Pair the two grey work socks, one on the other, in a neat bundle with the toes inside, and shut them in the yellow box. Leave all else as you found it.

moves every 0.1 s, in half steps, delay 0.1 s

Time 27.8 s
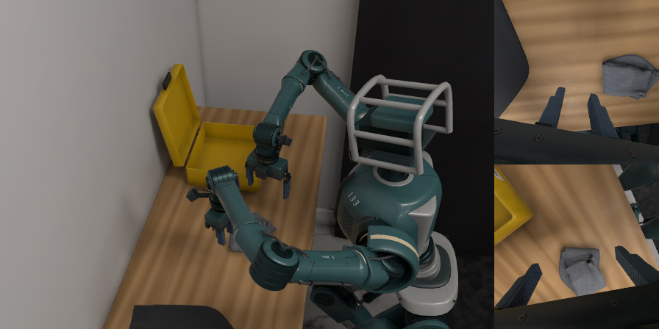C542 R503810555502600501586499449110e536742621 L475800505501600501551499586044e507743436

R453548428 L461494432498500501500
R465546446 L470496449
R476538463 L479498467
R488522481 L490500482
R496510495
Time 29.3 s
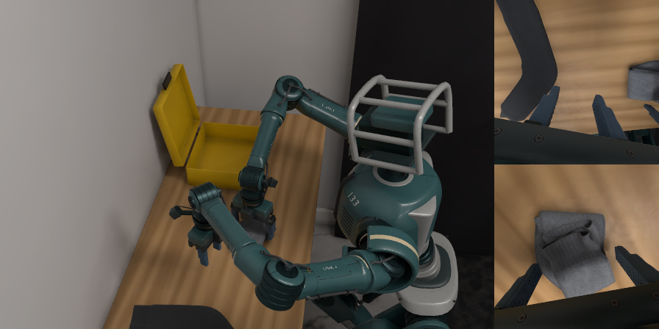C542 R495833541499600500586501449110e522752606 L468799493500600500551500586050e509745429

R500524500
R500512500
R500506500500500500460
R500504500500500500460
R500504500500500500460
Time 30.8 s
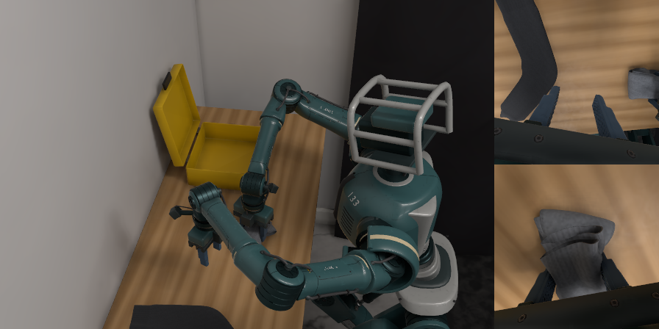C542 R495837541499600500586501449050e522754605 L468799493500600500551500586050e509745429

R502504499499500498490
R502504499499500498490
R502504499499500498490
R502504501499500498490
R502504501499500498490
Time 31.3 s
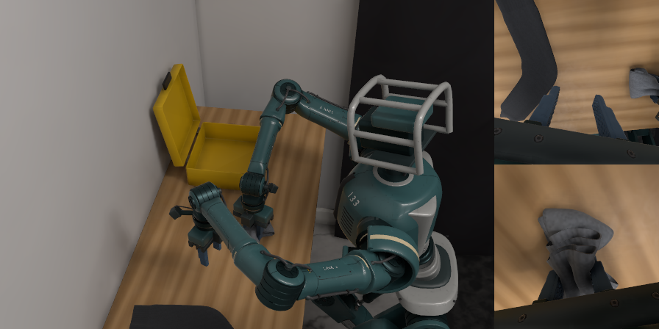C542 R495836541499600500586501449029e522754605 L468799493500600500551500586050e509745429

R502504499499500498490
R502504499501500498490
R502504499501500498490
R502504501500500500490
R501504502500500500491
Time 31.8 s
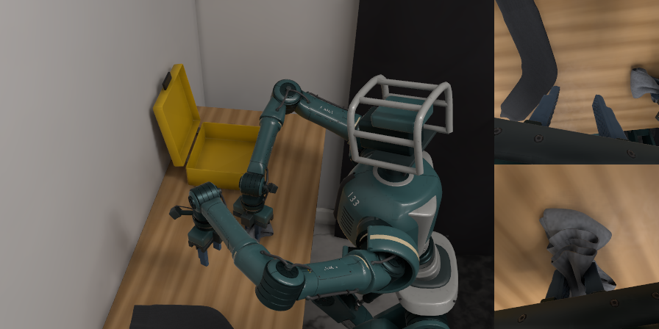C542 R495836541499600500586501449017e522754605 L468799493500600500551500586050e509745429

R500504500499500498491
R502504499499500498491
R502504501500500500492
hold
hold
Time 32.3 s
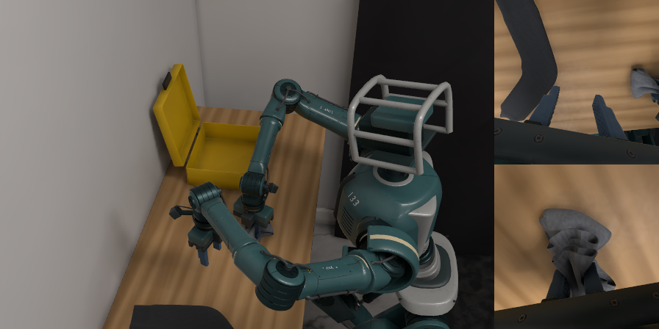C542 R495836541499600500586501449017e522754605 L468799493500600500551500586050e509745429

R500494500499498498500
R501480502499496496500e506484500
R499458511499492498500e514478510
R496442522501484498500e520476523
R492436542499476498500
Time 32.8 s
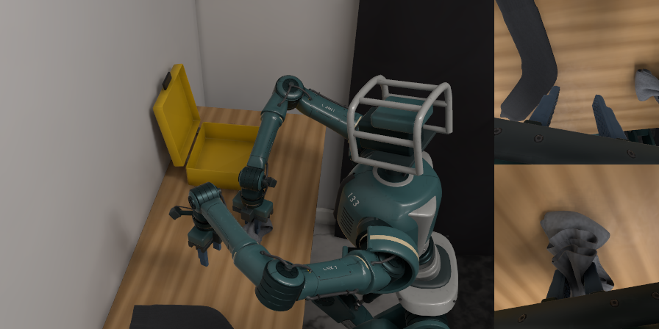C542 R495829543500600500589500455017e524750608 L468799493500600500551500586050e509745429

R484438559499468498500
R484440570499464498500
R482442572499464498500
R481446575502462499500
R483454574502460499500
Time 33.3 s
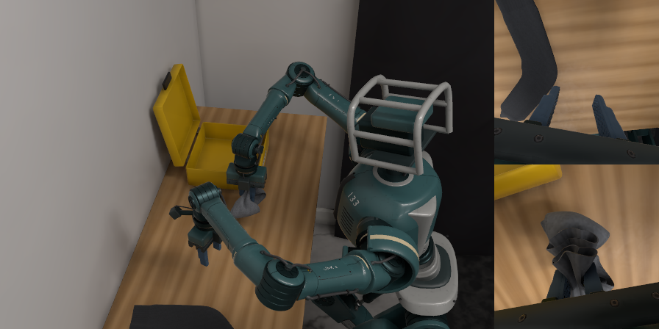C542 R490813561501600500599499485017e534748621 L468799493500600500551500586050e509745429

R484468572500462500500
R484482570500462500500
R484494570500460500500
R483500568501460498500e523510527
R483500568501462498500
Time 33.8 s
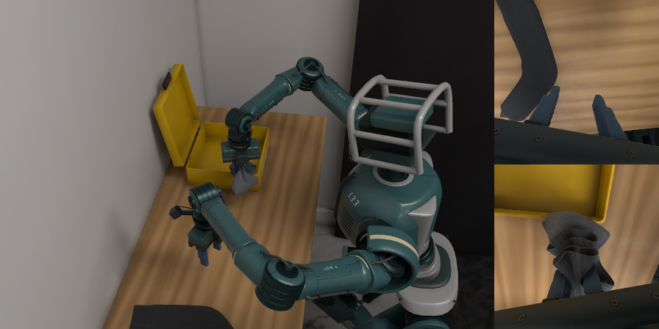C542 R486808580501600500598499520016e541751631 L468799493500600500551500586050e509745429

R483500568500462500500
R485500567500462500500
R485500567500462500500
R483500568500462500500
R484500570500460500500
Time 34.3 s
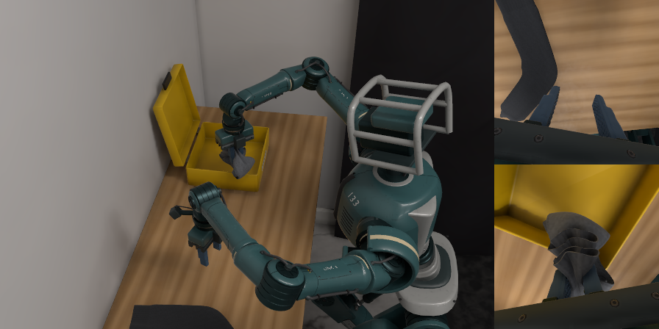C542 R482808599501600500585499552016e546755637 L468799493500600500551500586050e509745429

R484500570500460500500
R485502567500462500500
R484504563500462500500
R485510561500462500500e504506505
R488526552500460500500
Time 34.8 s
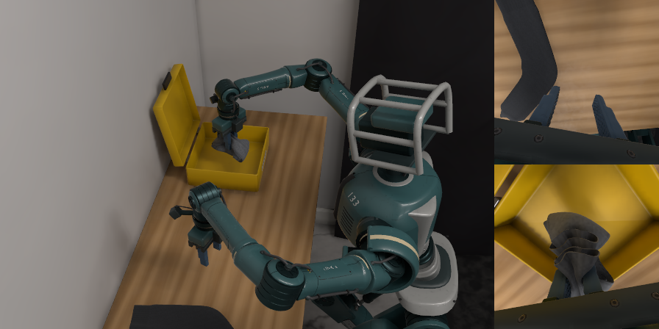C542 R477809617501600499562500578015e548758639 L468799493500600500551500586050e509745429

R491540540500460500500
R493554531500462500500
R495560525500464500500
R497562518500468500500
R497560511500472500500
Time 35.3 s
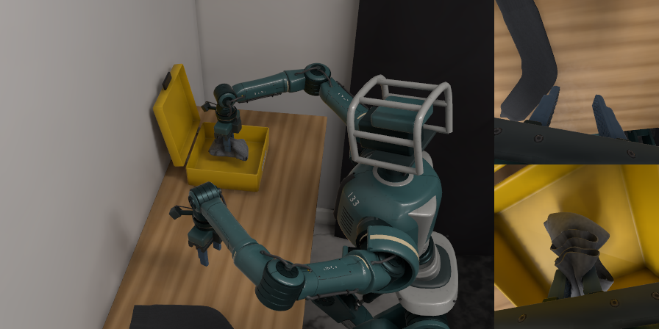C542 R476823625501600500533500594015e548765641 L468799493500600500551500586050e509745429

R497556505500476500500
R499550502500480500500
R500538500500486500500
R502524499501492502540
R501512498501496502540
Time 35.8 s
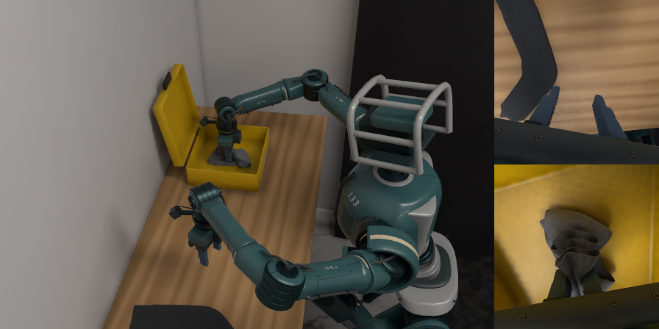C542 R476834626501600500518500598015e548770642 L468799493500600500551500586050e509745429

R502508499500498500540
R500506500499500498539
hold
hold
hold
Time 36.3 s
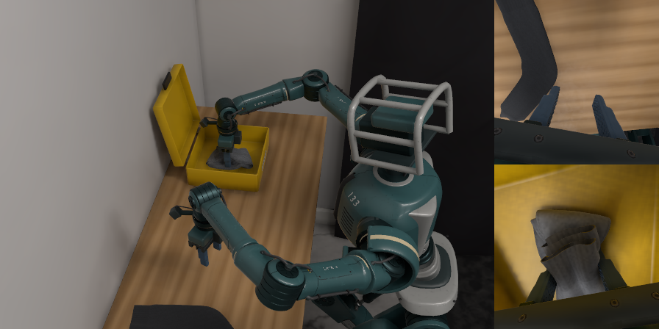C542 R475835626500600499517501599065e548770642 L468799493500600500551500586050e509745429

hold
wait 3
R502496499502500499514
R502484499502500501527
R500464500503502503500e509476502
R498444501502502508500
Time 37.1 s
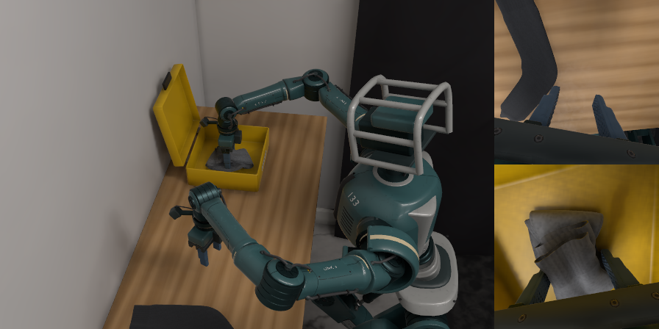C542 R476832625500600500517500599080e549768642 L468799493501600500551500586050e509745429

R494428500503500511500
R488420502503500516500
R478410504504500520500
R470404505506500525500
R466400504505500530500
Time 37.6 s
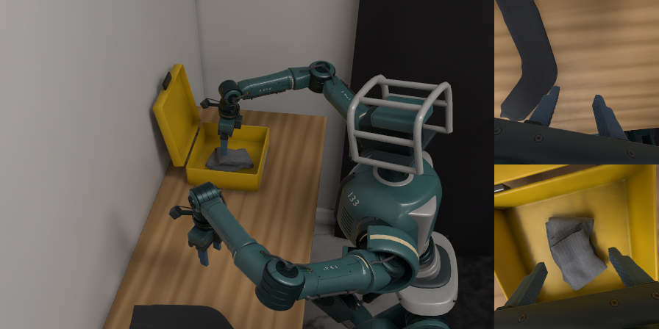C542 R472811626485599503517499598092e553761643 L468799493500600500551500586050e509745429

R464400505505500532500
R464400507505500532500
R464398505505500530500e508468493
R464396505505500530500
R464396505505500532500
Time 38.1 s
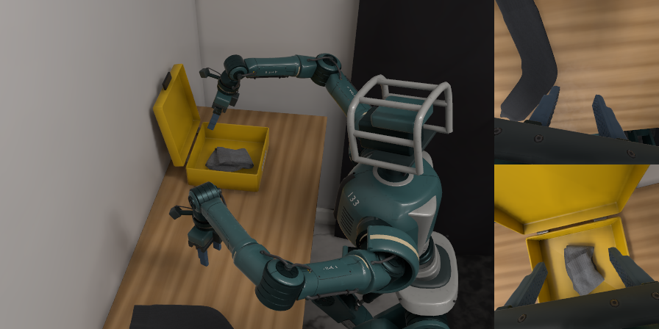C542 R462781628456589508518500598092e555753642 L468799493500600500551500586050e509745429

R464398505505500532500
R460400506505500532500
R448412507508500533500
R436426511508498533500
R424444512505498532500
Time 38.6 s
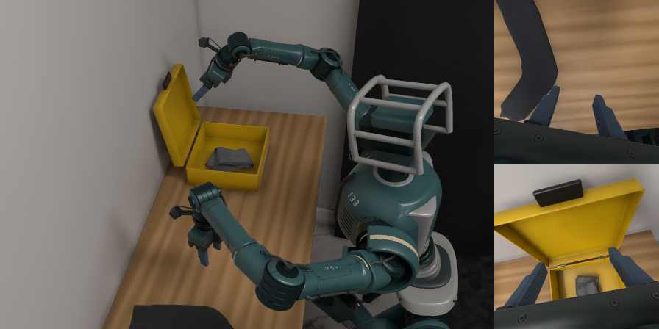C542 R451758629434574513518499598092e553748638 L468799493500600500551500586050e509745429

R421458514505500530500
R436474511505500524500
R460484506503500516500e486496490
R480492504500500508500
hold
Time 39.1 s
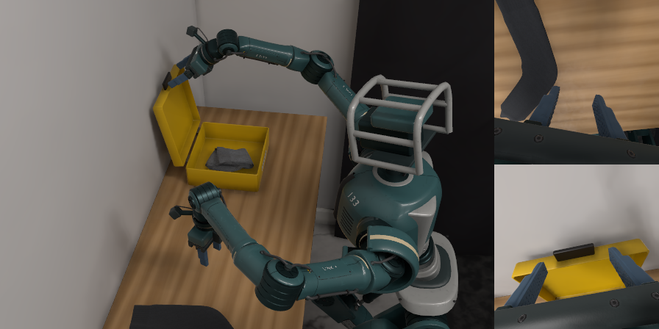C542 R435750632420558515518499598092e547747634 L468799493500600500551500586050e509745429

hold
hold
R494506500500500500496
R485512500501500502492
R473520502
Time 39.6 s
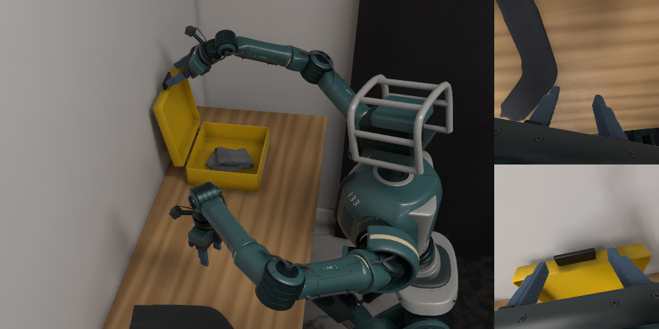C542 R433751632419557515518499598084e546748634 L468799493500600500551500586050e509745429

R468524504
R471522502
R482516501498500501500
R492508500
hold
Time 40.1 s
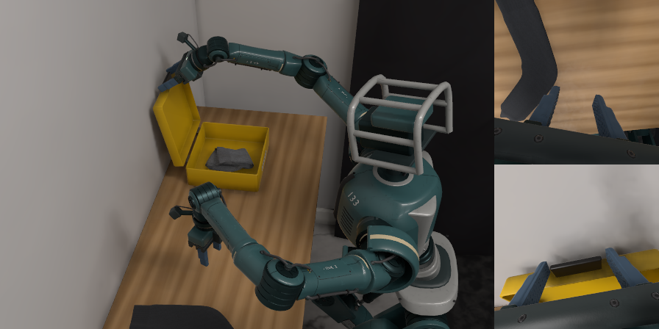C542 R427756633419557514518500598084e542750631 L468799493500600500551500586050e509745429

R499500498
R499500498500500500482
R500500500
hold
hold
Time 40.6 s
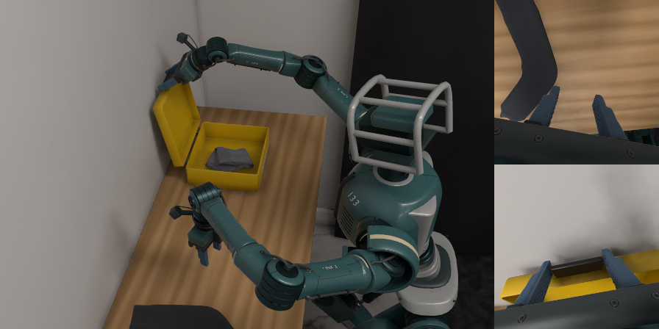C542 R427756633419557514518500598070e542750631 L468799493500600500551500586050e509745429

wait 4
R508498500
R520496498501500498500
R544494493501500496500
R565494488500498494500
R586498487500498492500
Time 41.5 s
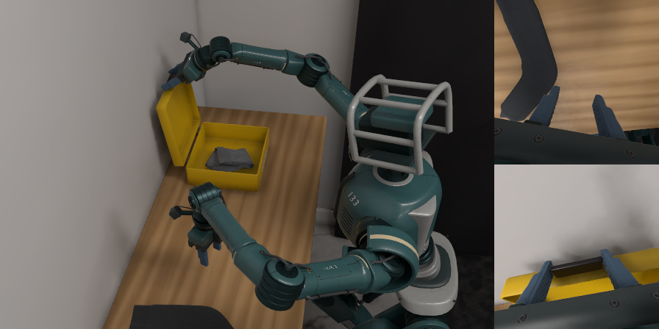C542 R434754632420558515519500598070e548749636 L468799493501600500551500586050e509745429

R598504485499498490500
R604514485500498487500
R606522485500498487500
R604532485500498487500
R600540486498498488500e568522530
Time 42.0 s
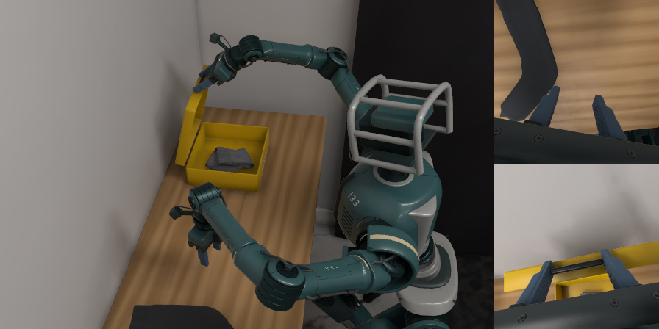C542 R460757627424564513517500598070e566753647 L468799492501600500551500586050e509745429

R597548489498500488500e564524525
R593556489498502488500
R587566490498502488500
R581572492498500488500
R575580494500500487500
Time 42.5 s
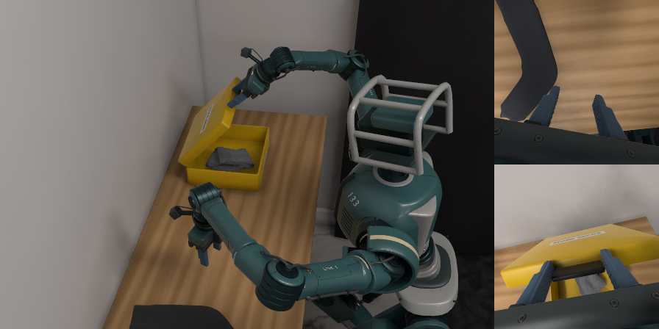C542 R485770622430571512517501598070e583763653 L468799493500600500551500586050e509745429

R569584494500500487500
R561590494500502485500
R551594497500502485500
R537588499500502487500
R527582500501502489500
